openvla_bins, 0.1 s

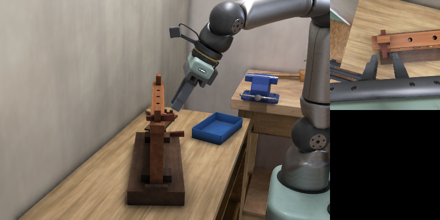R 29 -17 919, -48 82 30, -1 -35 94, 30. Base. Camera 568, 2 -94 -34

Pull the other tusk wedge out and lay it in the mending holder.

127 130 128 128 128 128 68 128 128 128
